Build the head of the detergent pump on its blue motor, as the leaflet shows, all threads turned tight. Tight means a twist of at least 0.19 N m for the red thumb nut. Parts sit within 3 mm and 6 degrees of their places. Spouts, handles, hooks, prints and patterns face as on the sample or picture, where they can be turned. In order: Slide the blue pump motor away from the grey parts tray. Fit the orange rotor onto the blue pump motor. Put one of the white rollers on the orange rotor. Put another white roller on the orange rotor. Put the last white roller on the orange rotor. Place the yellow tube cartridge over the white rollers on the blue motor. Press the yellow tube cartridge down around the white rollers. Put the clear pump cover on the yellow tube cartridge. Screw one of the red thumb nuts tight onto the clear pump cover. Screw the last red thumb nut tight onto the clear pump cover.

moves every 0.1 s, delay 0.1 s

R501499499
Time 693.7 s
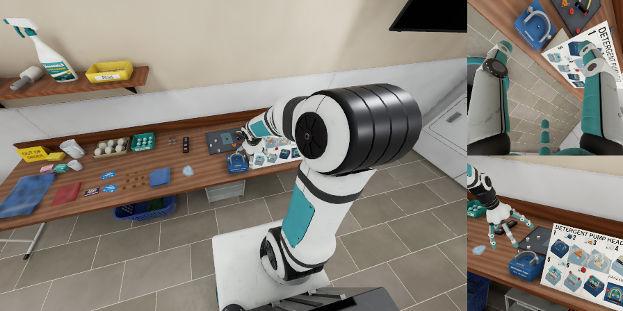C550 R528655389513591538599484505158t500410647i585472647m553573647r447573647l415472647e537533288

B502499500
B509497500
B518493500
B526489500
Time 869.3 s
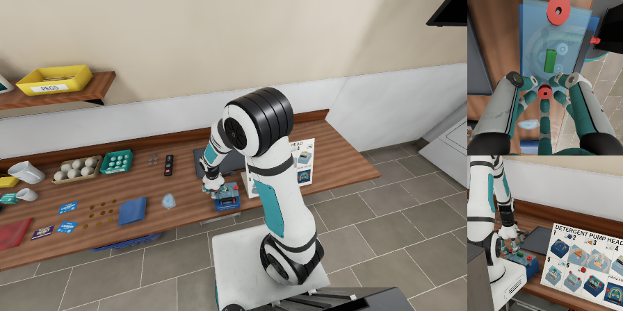C550 R477692350500600500446500416032t500476647i523493646m514519646r486519647l477493647e512544306

R501499499500491500500t500505500i496501500m497496500r503496500
Rt500501499m499498499r502498499l502501499
Rt500506496i492503495m495492494r507492494l510504494
Rt500511493i485505490m490486490r511486490l516506490
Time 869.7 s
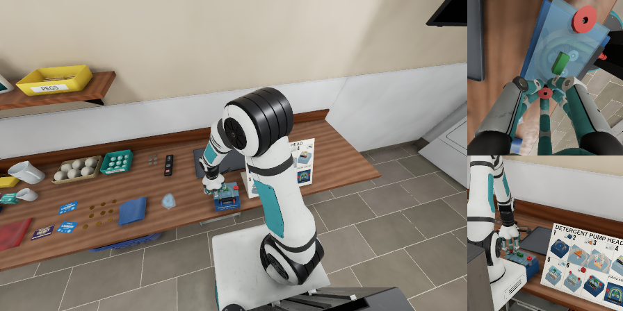C550 R476692351500600500465500406022t500482647i518494647m511516648r488515648l481494647e512544306

R501499499500509500500t500514492i481506488m488483488r513484488l519507488
R501499499500521500500
R501499499501534500500
R502498499501546500500
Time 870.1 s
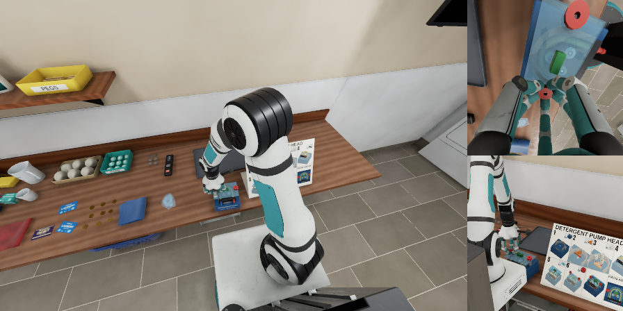C550 R476692350500600500451500413019t500484646i517495646m512514646r490514646l483495646e512544306

R501498499500552500500m486485488
R501499499500553500500
R501499499500553500500
R501498499500553501500
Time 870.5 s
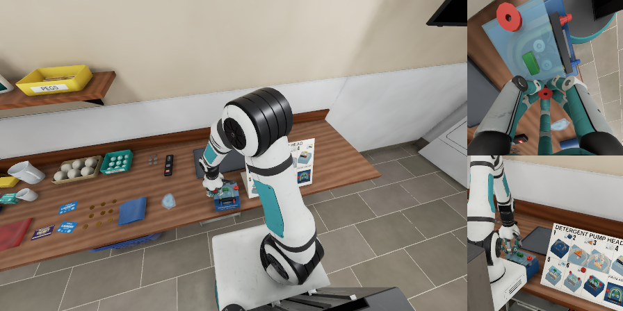C550 R476692350500600500406500467019t500484646i517494646m512514646r490514646l483495646e512544306

R501498500500553501500
R501499500500554500500
R501499500500554500500
R501498500501553500500
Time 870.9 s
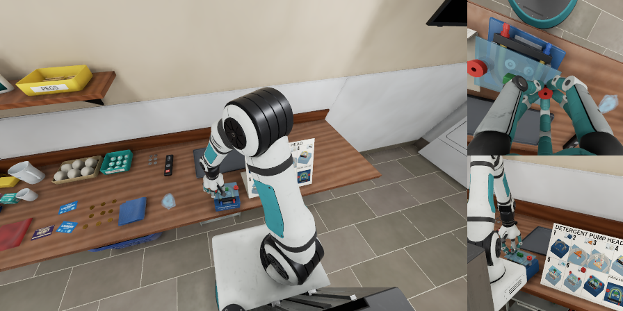C550 R476692350500600500411500545019t500484646i517494646m512514646r490514646l483495646e512544307

R501499500501553500500m485486488l518505489
R501499500500553500500
R501498500500553500500
R501499500500554500500
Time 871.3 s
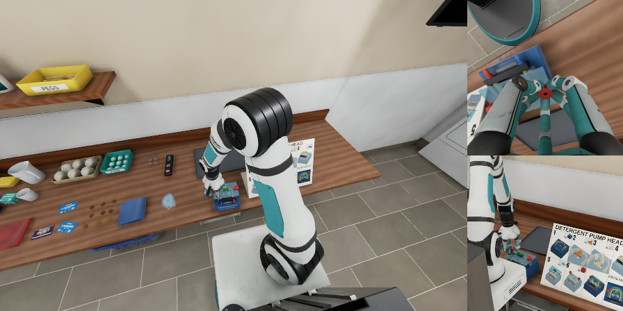C550 R476692350500600500469500595019t500484646i517494646m512514646r490514646l483494646e512544307

R501499500500551501500m485487489r510484489l517506490
R502499501500546501500
R502499501500545500500
R501499500500546500500i483509489m483488489r508483489l517504490
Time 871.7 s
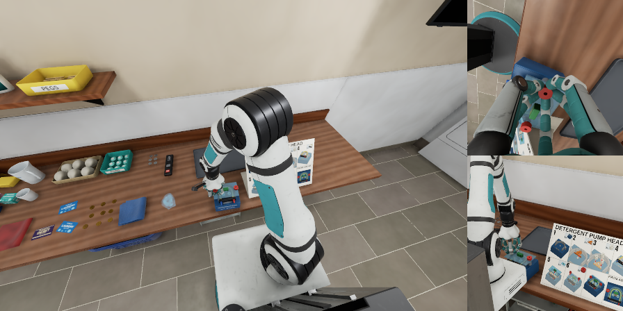C550 R476692350500600500542501591019t500483646i516493646m513513646r491515646l483495646e512544307

R501499500501545500500
R502498501501544500500m481489488r507482489l518502490
R502498501500540500500
R502499501500536500500i485512489m479490488r505481489l518500490
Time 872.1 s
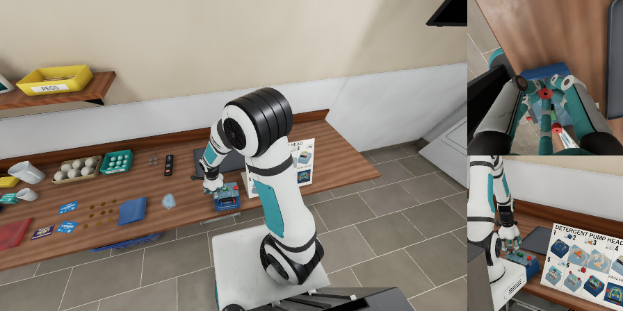C550 R476692350500600500589500546020t500483646i516492646m514512646r492515646l484496646e512544306

R502499500500527500500t501514492i487514490m479491488r504480489l519498490
R502498499500517500500t501514492i489516491m481492489r502479489l520495489
R502498499500511500500t501514492i490518491r500478489l521493489
R502498499500509500500t501514492i491519491m482492490r499477489l521492489
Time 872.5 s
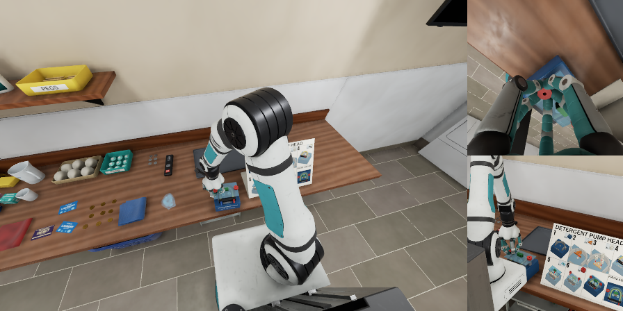C550 R476692350500600500600500509019t500483646i513489645m511512645r494517645l482499646e512544307

R502498499500508500500t501514492i491520491l522491489
R502498499501508500500t501514492m481493490r498476489l522490489
R502498499501507500500
R501498499500504500500
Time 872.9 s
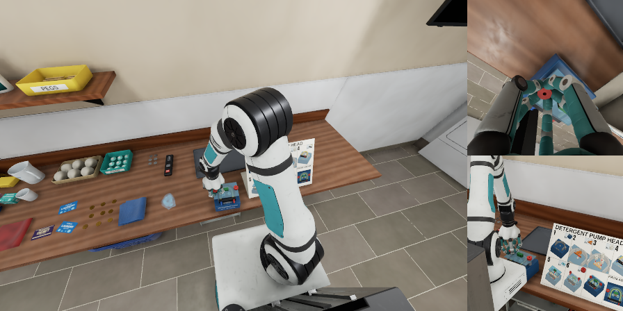C550 R477692350500600500600500498018t500483646i513490645m511512645r494516645l482498646e512544306

hold
hold
hold
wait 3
Rt501510495i492511494m491493494r501485493l515498493
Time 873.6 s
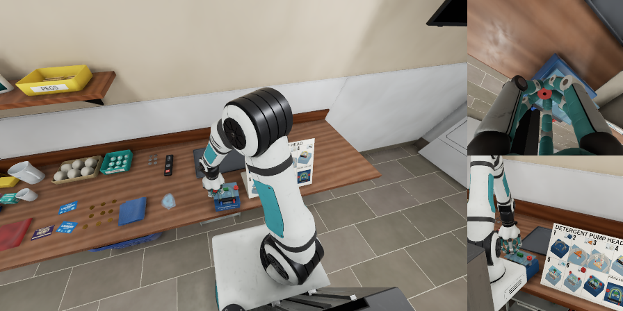C550 R476692350500600500600500496019t500483646i514490645m510513645r494517646l482496646e512544306

Rt500502499i498503499m497499499r500496499l504499499
Rt500499500i501500500m500501500r499500500l500499500
Rr499500500l499499500
Rt500499500i501501500r498500500
Rm500501499l499499499
Rt500497499i504500499m501503499r496502499l497498499
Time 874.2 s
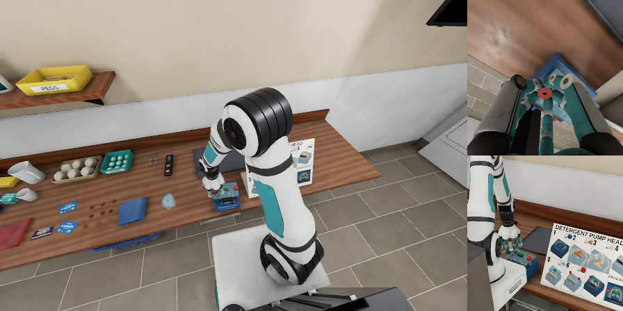C550 R476692350500600500600500495023t500480647i515489645m512515646r494519646l480496646e512544306

Rt500495500i507501500m503505500r493503500l495496500
Ri508502501r493502500l496497501
Ri505502501m502503501r495501501l498498501
Ri502502501
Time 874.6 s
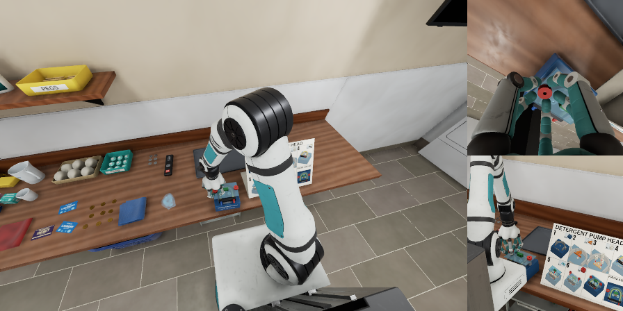C550 R476692350500600500600500494033t500476647i522490646m514519646r487521646l476493646e512544306

R501498499
R501494499t500497500i503500501m502503501r498501500l498499500
R502486499t500494500i506499500m504505500r496504500l495498500
R502477499502500501500t500492500i508498500m505506500r495506500l493497500
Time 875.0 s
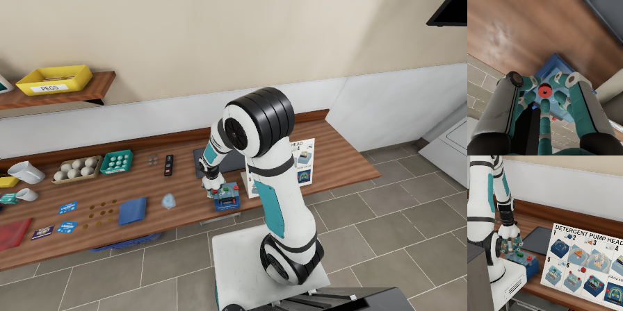C550 R476690350500600500600500494037t500474647i524492647m515521646r485521646l475492647e512544306

R501469499506500505500m503505500
R501465499511500509500
R501466500515500512500
R501468500516500513500
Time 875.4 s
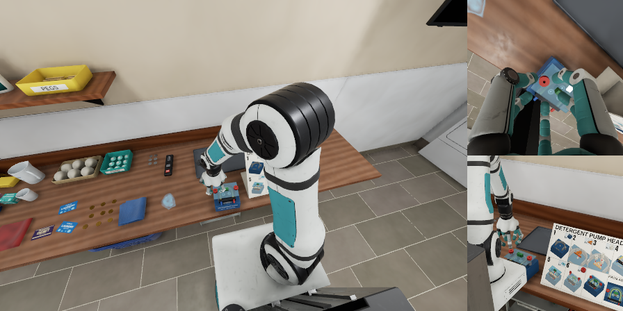C550 R476677351491599512599510495050t500467647i531490646m519526646r481527646l469490647e521537295

R500469501516500513500
R499470501514500511500
R499474501510500508500
R500480502506500505500
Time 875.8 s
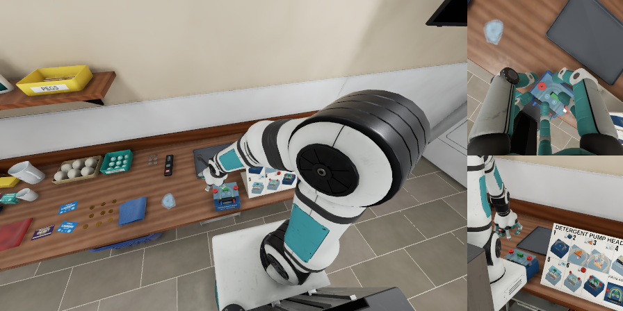C549 R475664352474591533596528499050t500467647i531490646m519527646r480527646l469490647e533532280

R500490502
hold
R501500500
hold
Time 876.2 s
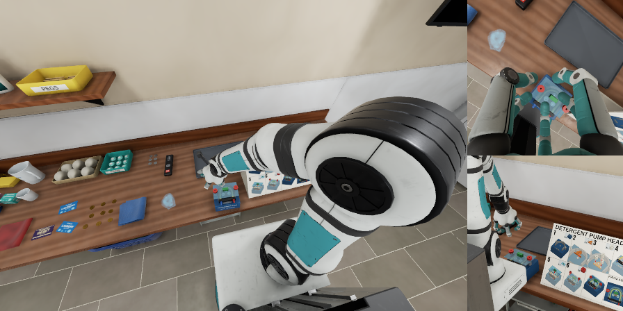C550 R474660352471589536595531500050t500467647i531490646m519527646r480527646l469490647e537531275

hold
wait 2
R502500501
hold
hold
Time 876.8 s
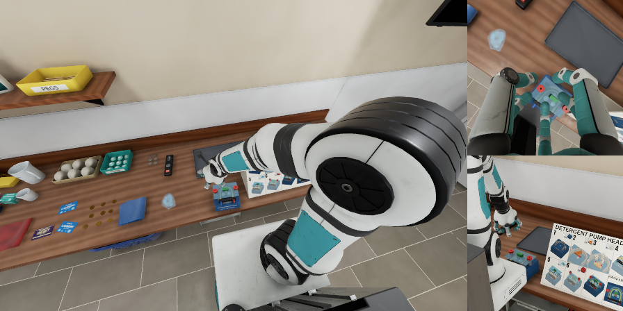C549 R475661353471589536595531500050t500467647i531490646m519527646r480527646l469490647e537531275

hold
hold
hold
hold
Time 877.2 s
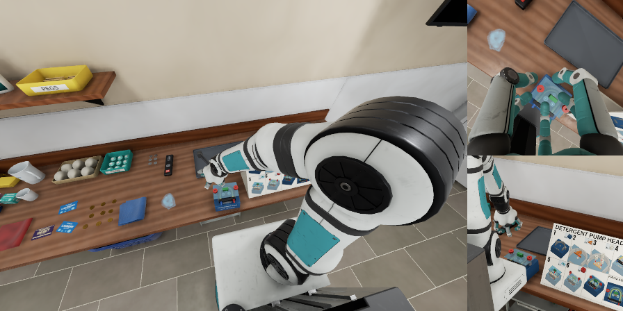C549 R475661353471589536595531500050t500467647i531490646m519527646r480527646l469490647e537531275

hold
hold
hold
hold
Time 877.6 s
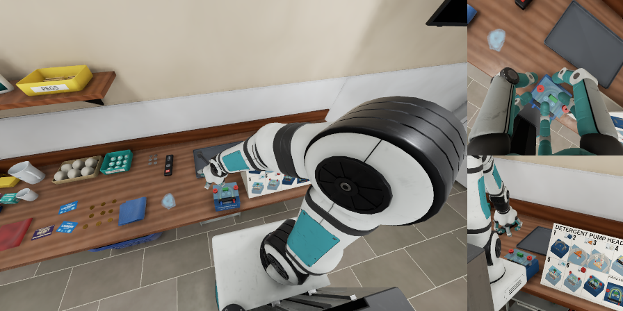C550 R475661353471589536595531500050t500467647i531490646m519527646r480527646l469490647e537531275

done
